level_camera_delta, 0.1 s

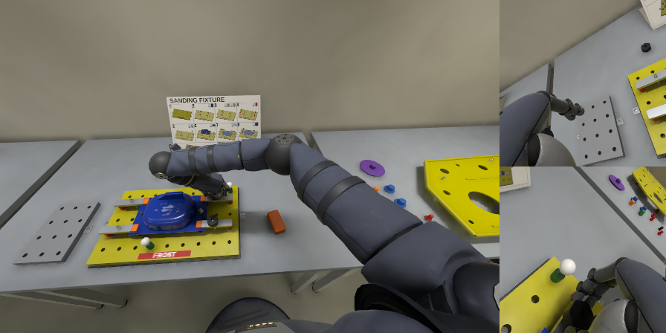R -127 515 356, 0 100 0, 96 0 28, 26, tips 16 26 124, 25 67 125, 6 68 125, -10 43 56, -22 42 51. L -528 295 110, 0 100 0, 32 -1 -95, 96, tips 15 12 123, 23 -103 125, 7 -106 125, -10 -40 66, -21 -39 60. Base. Head -14 46. Camera 598, 0 72 69, 100 0 0

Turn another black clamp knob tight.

R501499499500500500485t507519495i498491498m500490497r500500500l501499501 L504501506500500500492t500487501i501506500m500508500r500500500l500500500 B500500500 E501500
